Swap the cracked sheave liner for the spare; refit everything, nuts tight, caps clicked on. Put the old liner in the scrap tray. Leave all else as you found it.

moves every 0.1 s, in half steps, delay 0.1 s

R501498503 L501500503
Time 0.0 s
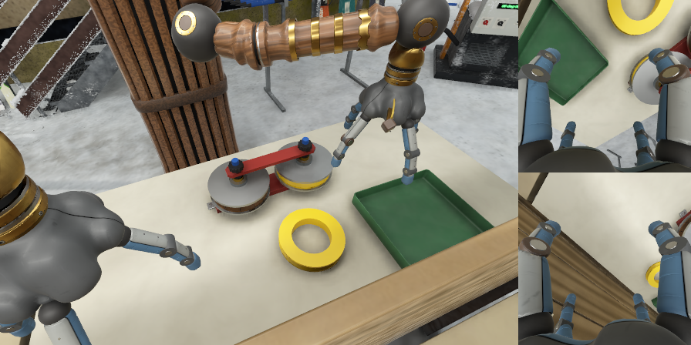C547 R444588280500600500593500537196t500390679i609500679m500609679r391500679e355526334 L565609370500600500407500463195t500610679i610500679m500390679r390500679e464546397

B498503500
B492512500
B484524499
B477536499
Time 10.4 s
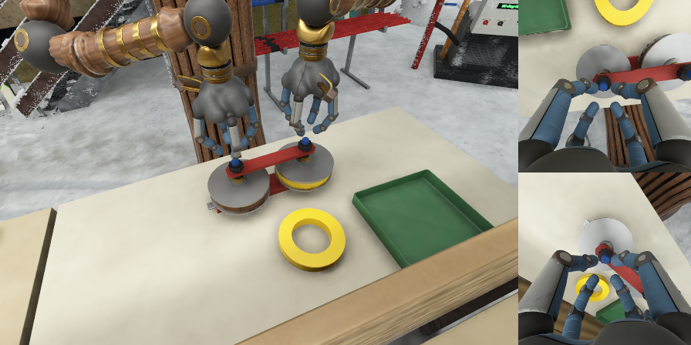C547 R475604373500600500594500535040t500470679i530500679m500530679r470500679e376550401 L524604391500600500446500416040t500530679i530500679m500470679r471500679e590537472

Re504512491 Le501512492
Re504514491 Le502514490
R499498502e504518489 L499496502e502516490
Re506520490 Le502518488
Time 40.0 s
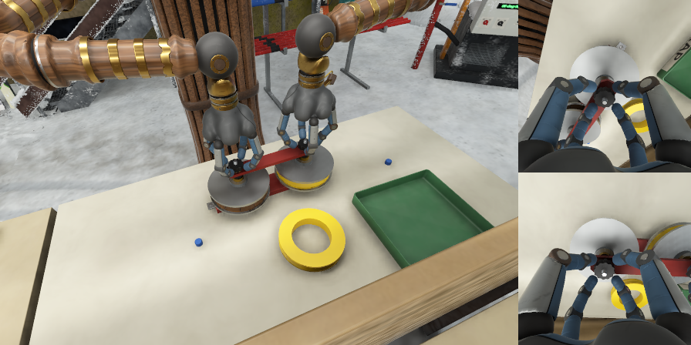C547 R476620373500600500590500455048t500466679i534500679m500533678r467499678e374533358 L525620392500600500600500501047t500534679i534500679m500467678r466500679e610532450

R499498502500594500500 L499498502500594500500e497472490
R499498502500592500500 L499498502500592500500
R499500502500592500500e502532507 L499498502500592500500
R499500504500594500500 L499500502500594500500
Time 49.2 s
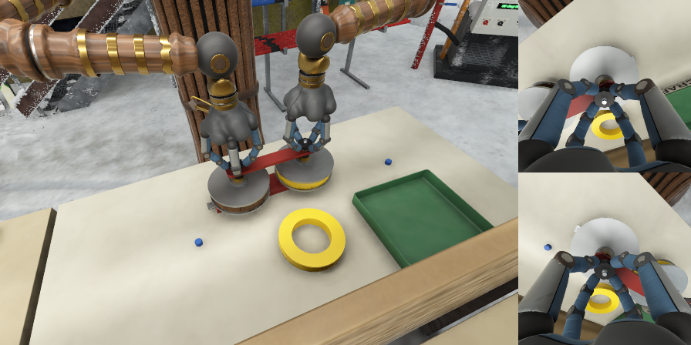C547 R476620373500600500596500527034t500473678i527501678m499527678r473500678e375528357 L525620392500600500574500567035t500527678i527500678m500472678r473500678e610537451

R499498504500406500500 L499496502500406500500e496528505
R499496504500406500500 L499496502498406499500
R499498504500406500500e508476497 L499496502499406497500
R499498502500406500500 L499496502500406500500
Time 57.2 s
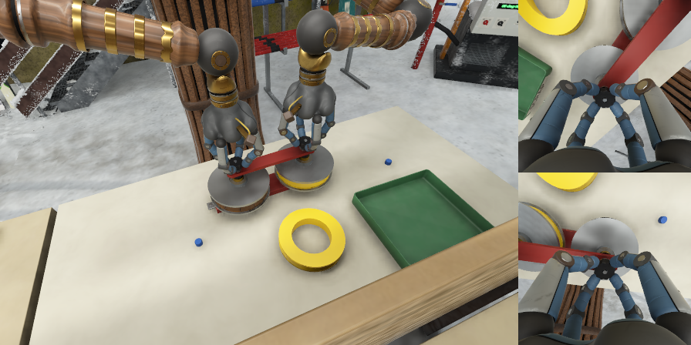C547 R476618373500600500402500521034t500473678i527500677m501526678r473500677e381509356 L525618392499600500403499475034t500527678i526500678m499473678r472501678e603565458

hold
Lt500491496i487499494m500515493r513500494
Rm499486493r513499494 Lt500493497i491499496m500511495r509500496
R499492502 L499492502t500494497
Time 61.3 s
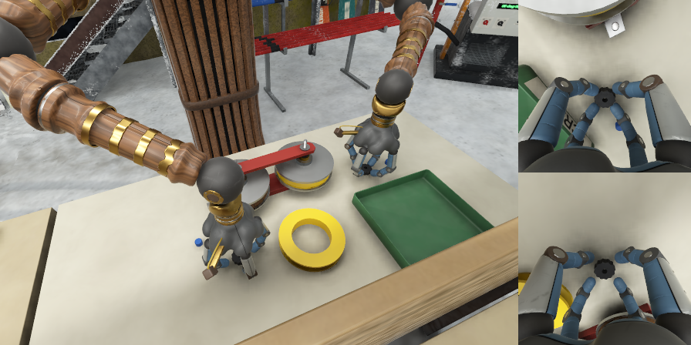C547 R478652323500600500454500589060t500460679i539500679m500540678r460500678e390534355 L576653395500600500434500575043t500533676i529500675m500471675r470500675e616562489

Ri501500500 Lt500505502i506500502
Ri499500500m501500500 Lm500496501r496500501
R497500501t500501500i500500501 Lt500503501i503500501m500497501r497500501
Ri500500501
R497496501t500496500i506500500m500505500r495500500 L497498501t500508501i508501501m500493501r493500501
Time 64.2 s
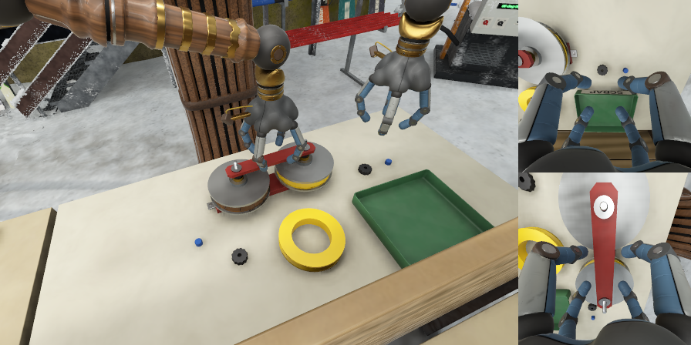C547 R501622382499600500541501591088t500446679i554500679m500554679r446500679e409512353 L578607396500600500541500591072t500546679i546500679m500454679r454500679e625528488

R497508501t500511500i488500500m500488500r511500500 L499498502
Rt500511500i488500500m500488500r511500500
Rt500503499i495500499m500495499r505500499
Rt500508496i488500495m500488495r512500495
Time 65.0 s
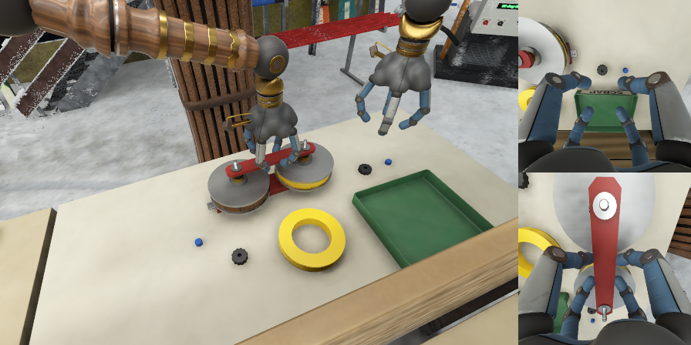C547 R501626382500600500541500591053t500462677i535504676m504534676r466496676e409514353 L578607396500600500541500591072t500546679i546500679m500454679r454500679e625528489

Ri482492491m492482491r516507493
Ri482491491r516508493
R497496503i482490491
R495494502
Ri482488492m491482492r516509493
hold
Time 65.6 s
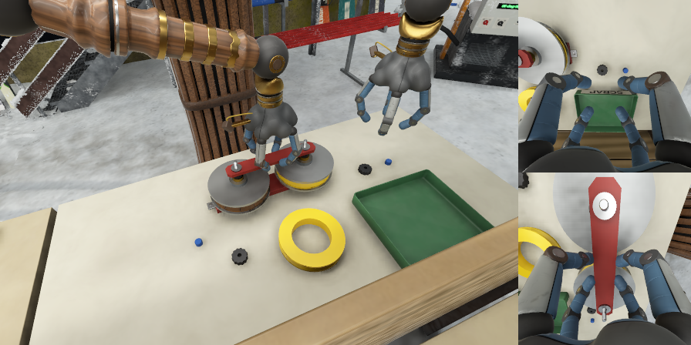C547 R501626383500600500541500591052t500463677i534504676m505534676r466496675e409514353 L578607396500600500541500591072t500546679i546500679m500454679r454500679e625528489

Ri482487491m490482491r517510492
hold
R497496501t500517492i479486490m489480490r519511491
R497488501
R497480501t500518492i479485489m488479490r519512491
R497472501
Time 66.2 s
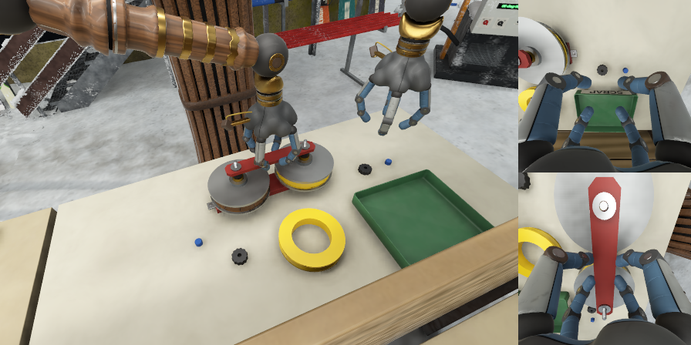C547 R500624383500600500541500591052t500463677i534503676m504534676r466496675e409514353 L578607396500600500541500591072t500546679i546500679m500454679r454500679e625528489

R497470501i479483489m487480490r519513491
R497466501
R499466504t501518491i479482488r520514490
R499468504e499478502
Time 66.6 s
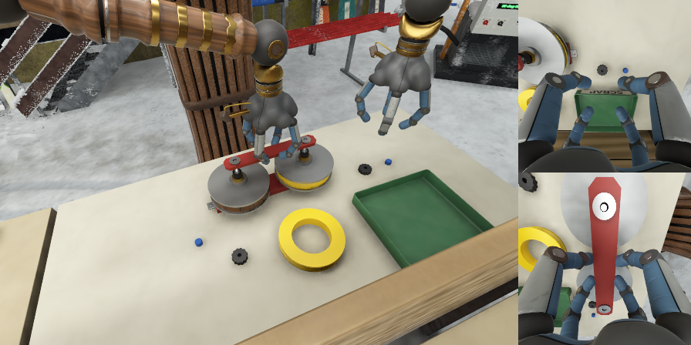C547 R500618382500600500541500591052t500463677i534503676m504534676r466496676e407510353 L578607396500600500541500591072t500546679i546500679m500454679r454500679e625528489

R493470497t501518491i479481488m486480489r520515490
R482468486
R467472470
R445482453t501517492i479481489m485480490r520516490e439486502
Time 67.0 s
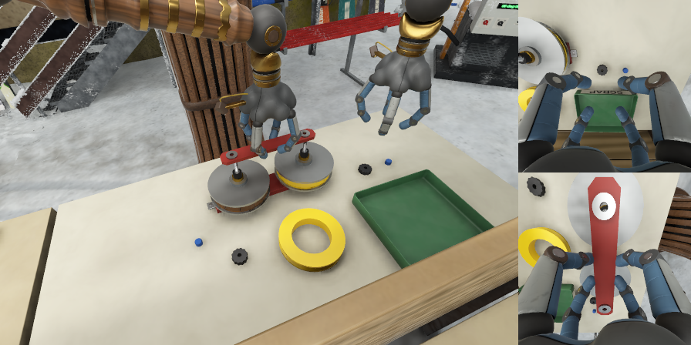C547 R499612381500600500541500591052t500463677i534503676m504534676r466497676e405506354 L579607396500600500541500591072t500546679i546500679m500454679r454500679e625529489

R431490439e429486505 L491498501
R425494432t501518492m484480490e424494507 L480498496t500494498i491500497m500509497r509500497
R422498429e421500510 L462498494t500498500i498500500m500502500r502500500
R421498428t501518491m483479489r520517490e426494514 L432498487t500493498i489500497m500511497r511500497
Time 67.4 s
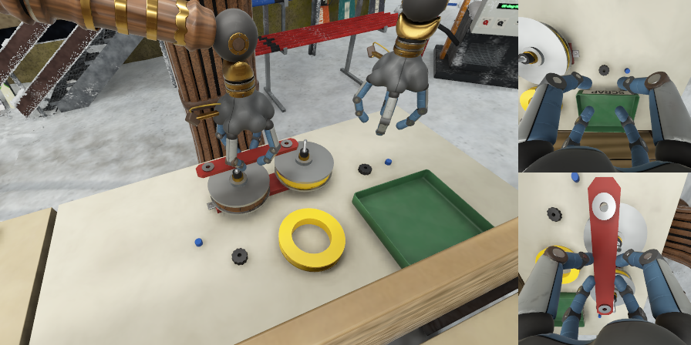C547 R484610367500600500541500591052t500463677i534503676m504534676r466497676e389503355 L576607395500600500541500591066t500543678i542500678m500458677r458500678e625528488

R421496428e427494517 L407498481t500502502i503500502m500497502r497500502
R421496428e431498518 L389498476t500501501
R421498428t501518491m482479489r520518489e437500518 L381498475i505500502
R421496427e443500519 L378498476
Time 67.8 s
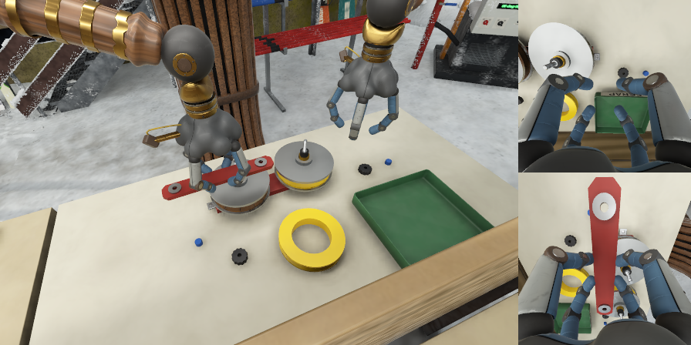C547 R469610353500600500541499591052t500463677i534503676m504534676r466497676e372501359 L558607391500600500541500591065t500543679i542500678m500459678r459500678e621530474

R422496429e450500519 L380498477
R424496430e454502519 L380498477
R424496430e457508518 L381498475
R422496429t501518491i480481489m481479488r521519489e461506517 L383500476
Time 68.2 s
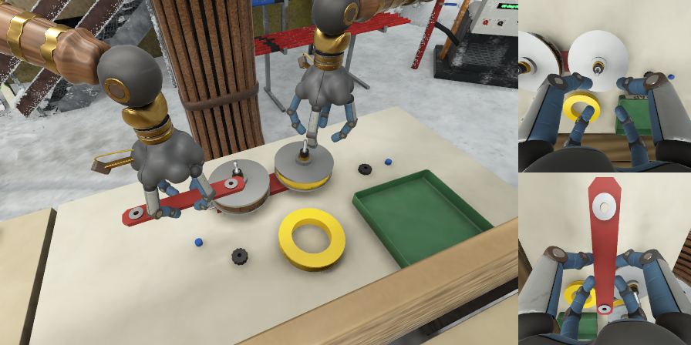C547 R450610334500600501541499591052t500463677i534503676m504534676r466497676e359501364 L529607385500600500541499591067t500543679i543500679m500456679r456500679e611532452

R424498432t501518491e466510515 L382500478
R424496430t501518491e472512513 L382498478
R424494430t501518491e476508512 L383498476
R426496431t501518491e481510510 L383500476
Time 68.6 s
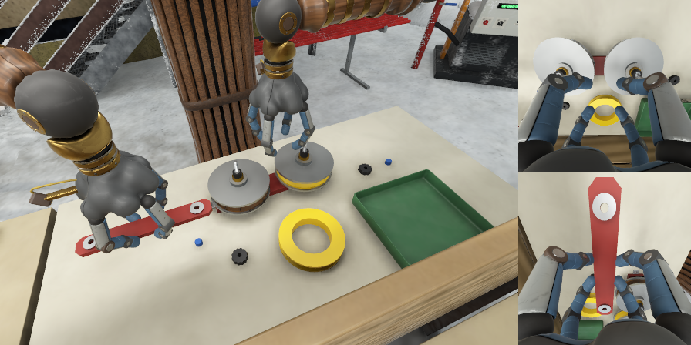C547 R433610318500600501541499591052t500463677i534503676m503534676r466497676e349503368 L503607379500600501541499591067t500543679i543500679m500456679r456500679e595533432

R426498431t501518491e484518507 L388504478
R427504433t501518491e490522503 L404520482
R430516436t501518491e496530499 L425544488
R444538446t501518491e505540493 L459576495
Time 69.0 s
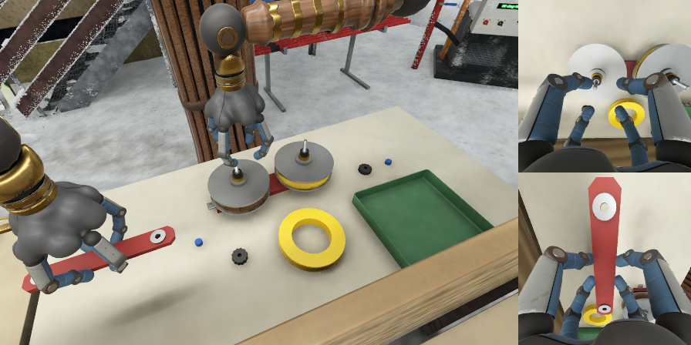C547 R416612302501600501541499591052t500463677i534503676m503534676r466497676e345505370 L479610374501600501541499591068t500543679i543500679m500456679r456500679e576535416

R459562461t501518491e511554489 L487594499
R479582481t501518491e516562487 L501586503
R493588495t501518491e520560488 L506564502e498526506
R499580502t501518491r520519489e520554488 L505544504e496526505
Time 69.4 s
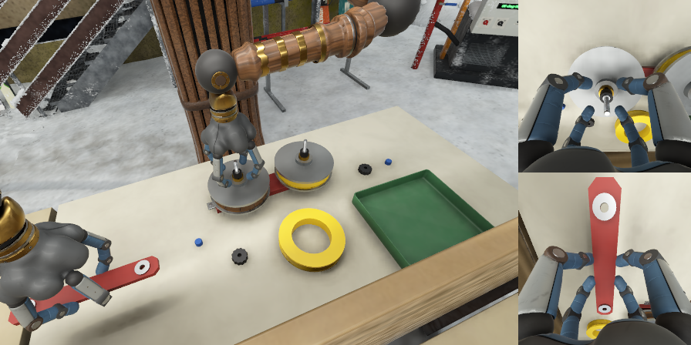C547 R408627294501600501541499591052t500463677i534503676m503534676r466497676e345515369 L475629373500600501541499591068t500543679i543500679m500456679r456500679e570545415

R501558503t501518491e519544490 L503524503t500496500i496500500m500504500r505500500
R500536504t501518491e516532491 L500512504t500490500i490500500m500510500r510500500
R502518505t501518491e514520492 Lt500488500i488500500m500513500r513500500
R503506503t501518491i479480489 Lt500498499i497500499m500503499r503500499
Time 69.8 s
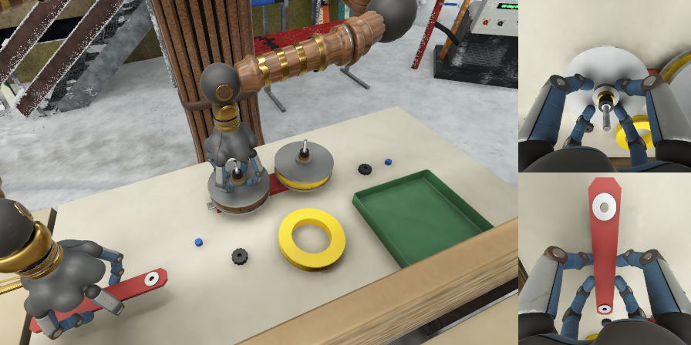C547 R408640294500600501541499591052t500463677i534503676m503534676r466497676e347524368 L475633373500600500541500591056t500537679i538500679m500462679r462500679e570548416

Rt501518491 Lt500493496i490500495m500510495r511500495
Rt501518491 Lt500485492i480500489m500519489r522501488
Rt501518492 Lt500479490i472500485m500527485r530501484
Rt501518492 Li475500487m500525487
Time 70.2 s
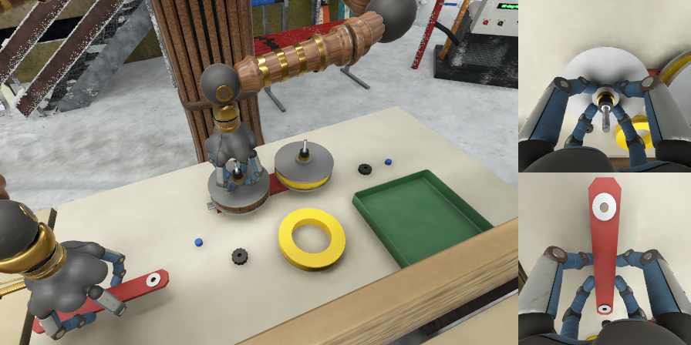C547 R408641294500600500541500591052t500463677i534503676m503534676r466497676e348525368 L476634373500600501541499591046t500534678i531499677m500469676r466499677e569548416

Rt502518491 Lt500481491r528502486
R503494503t502518491 L503496503i476501487
Rt502518491 L505496504
Rt502518491
Rt502518491r520519490
Rt502518491
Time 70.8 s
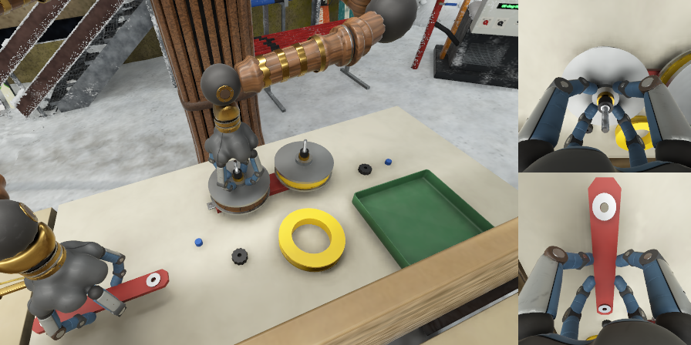C547 R408640294500600500541500591052t500463677i534503676m503534676r466497676e348525368 L476634373500600501541499591045t500534678i531499676m501469676r467499677e570548416

Rt502518491 Lm499524487r527504486
Rt502518491m481478488r520519489 L500490504
Rt502518491 L500480504
Rt502518491 L501462503
Rt502518491 L501446503
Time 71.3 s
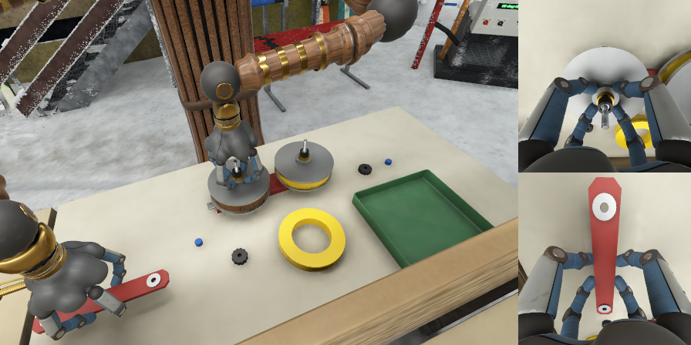C547 R408640294500600500541500591052t500463677i534503676m503534676r466497676e348525368 L476632373500600501541500591046t500534678i531499676m500469676r467499677e570548416

Rt502518491 L501428503
Rt502518491 L501424503e502460490
Rt502518491 L502424501e500458489
Rt502518491 L500428504e499464491
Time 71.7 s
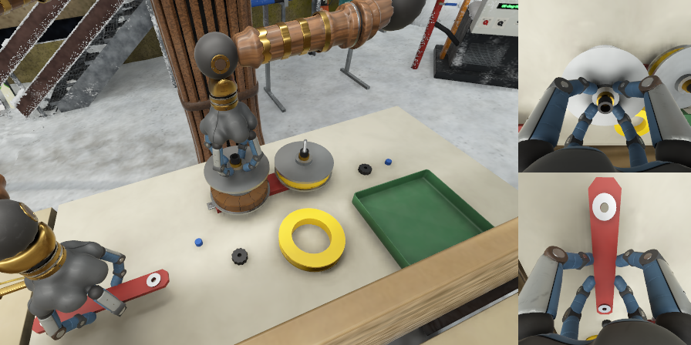C547 R408640294500600500541500591052t500463677i534503676m503534676r466497676e348525368 L476620373500600500541500591045t500534678i531499676m500469676r466499677e572541415

Rt502518491 L484440502e484472485
Rt502518491 L464460499i476502487m499524488r527504486e466484478
Rt502518491 L438476495e442488467
Rt502518491 L417484492e423496461
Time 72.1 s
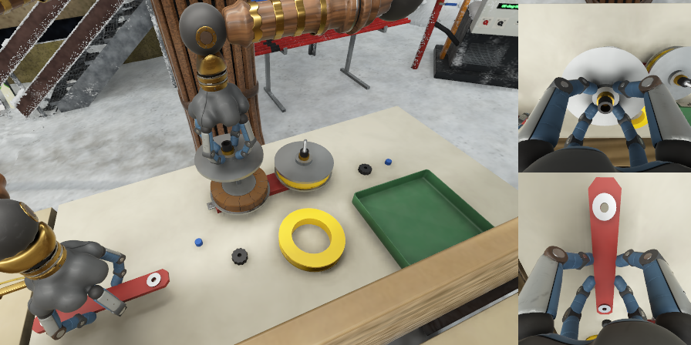C547 R408640294500600500541500591052t500463677i534503676m503534676r466497676e348525368 L472608373500600500541500591045t500534678i531499676m500469676r466499677e569535412

Rt502518491 L405490491e410500461
Rt502518491 L400494491e407498464
Rt502518491 L400496493e403502469
Rt502518491 L402496492e405500474
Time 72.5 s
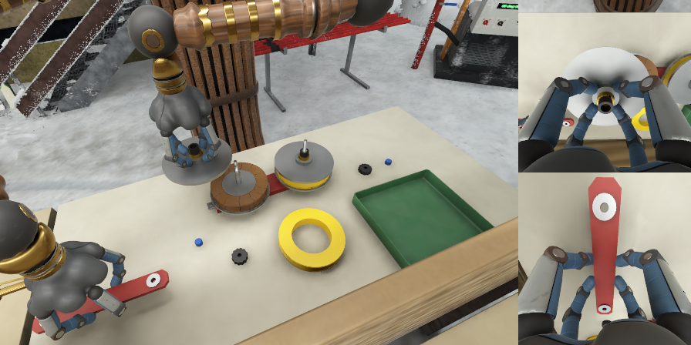C547 R408641294500600500541500591052t500463677i534503676m503534676r466497676e348525368 L449607370500600501541499591045t500534678i531500676m500469676r466500677e550534404

Rt502518491 L406510494e403508479
Rt502518491 L412530494e409516486
Rt502518491 L429554494e425528494
Rt502518491 L452574496t500480490i476503487m499523488r527505486e444540502
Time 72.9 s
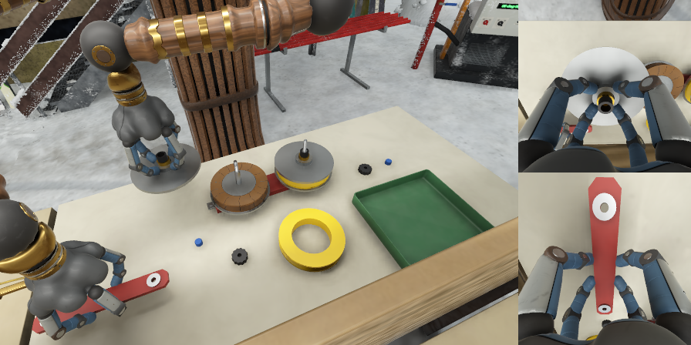C547 R408640294500600500541500591052t500463677i534503676m503534676r466497676e348525368 L429612367500600501541499591045t500534678i531500676m500469676r466500677e530536399

Rt502518491 L477588499e465550508
Rt502518491 L493594502497500501500e479552511
Rt502518491 L501592503e487548512
Rt502518491 L503586503e487546512
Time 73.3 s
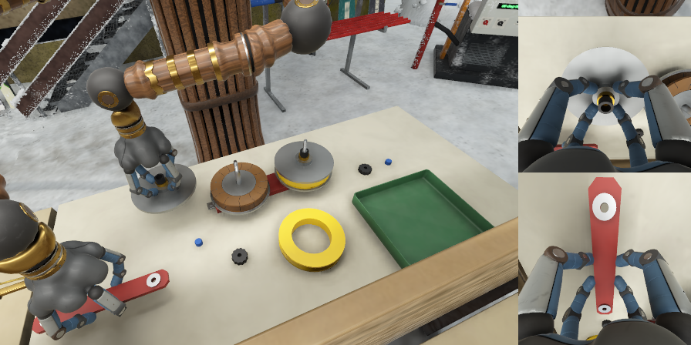C547 R408640294500600500541500591052t500463677i534503676m503534676r466497676e348525368 L423630367501600501541499591045t500534678i531500676m500470676r466500677e521546400

Rt502518491 L505570504e489538511
Rt502518491 L503556503t500482491i478502489m499520490r525504488e490528509
Rt502518491 L503536503t500492497i490501496m500509496r512502496
Rt502518491 L503522503t500501500i501500500m500500501r501500500
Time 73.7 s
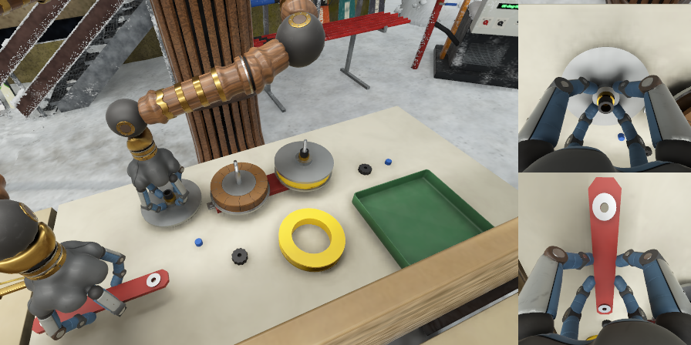C547 R408640294500600500541500591052t500463677i534503676m503534676r466497676e348525368 L423647367500600501541499591045t500535678i531500676m500470676r466500678e519554403

Rt502518491 L501506503t500501500m500499500r499500500
Rt502518491 Lt500501500i502500500m500498500r499500500
Rt502518491 Lt500501499i502500499m500498499r499500499
R501496503t502518491 Lt500503500i504500500m500496500r497500500
Rt502518491 Lt500511500i512500501m500487501r489500500
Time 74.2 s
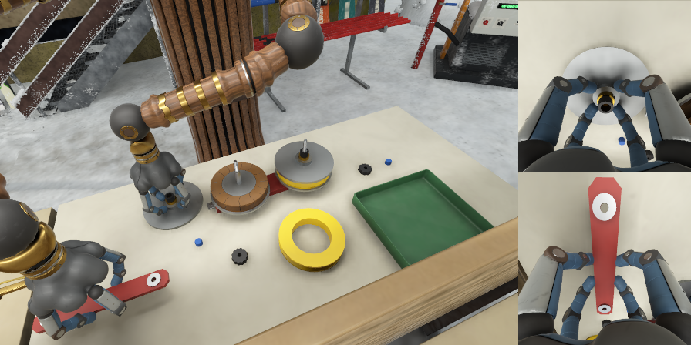C547 R408640294500600500541500591052t500463677i534503676m503534676r466497676e348525368 L423650367500600500541500591050t500537678i533500677m500467677r464500678e518556403

Rt502518491 Lt500519500i518500502m500482502r480500500
Rt502518491 Lt500526500i521500502m500478502r472500500
Rt502518491 Lt500529499i521500501m500479501r469500499
Rt502518491 L501490503t500518500i525500501m500475501r473500499
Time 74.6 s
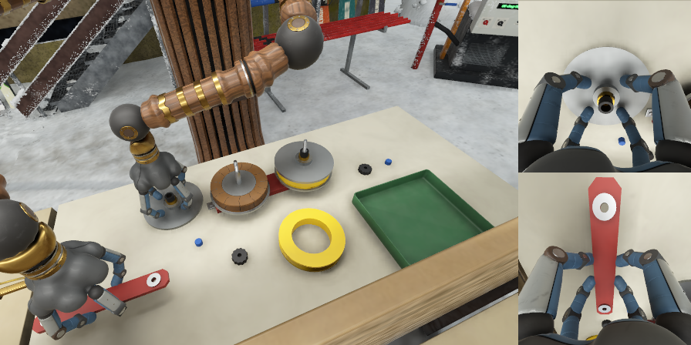C547 R408640294500600500541500591052t500463677i534503676m503534676r466497676e348525368 L423650367500600500541500591084t500556678i549500678m500452678r447500678e518556403

Rt502518491 L501478503t500512500i529500499m500471499r484500500
Rt502518491 L501460503t500510501i523500499m500477499r489500501
Rt502518491 L501446503t500514501i517500500m500483500r490500502
Rt502518491 L504434501t500516501i514500501m500486501r486500501e502462488
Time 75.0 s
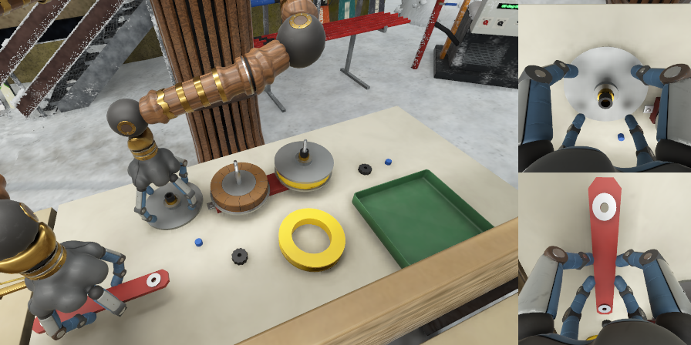C547 R408640294500600500541500591052t500463677i534503676m503534676r466497676e348525368 L423646367500600500541500591136t500577678i579500678m500421678r421500678e519554403

Rt502518491 L501424503t500517500i515500501m500485501r484500500
Rt502518491 L502410501t500517500i517500500m500483500r482500500
Rt502518491 L506402502t500513500m500487500r486500500
Rt502518491 L521406506e521454491
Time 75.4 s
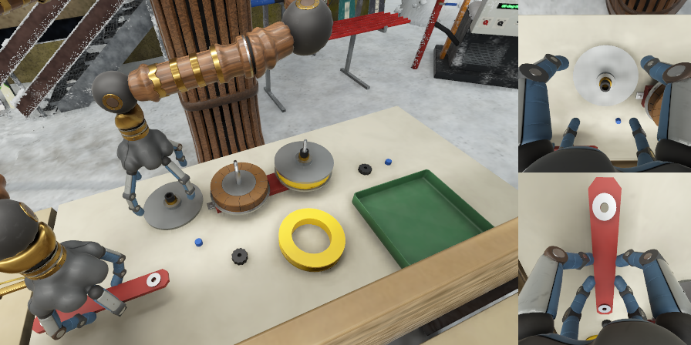C547 R408640294500600500541500591052t500463677i534503676m503534676r466497676e348525368 L424629367500600500541500591175t500598679i597500679m500403679r403500679e522546400

Rt502518491 L542418508i503500500e541454494
Rt502518491 L567442511
Rt502518491 L587466512
Rt502518491 L599486515e590494518
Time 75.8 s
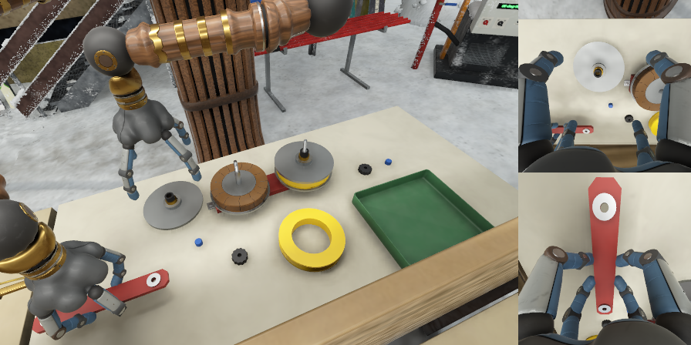C547 R408640294500600500541500591052t500463677i534503676m503534676r466497676e348525368 L432612368500600499541501591191t500605679i605500679m500395679r395500679e532537399

Rt502518491 L604496515
Rt502518491 L604500515
Rt502518491 L601502516
Rt502518491 L597510514e579502533
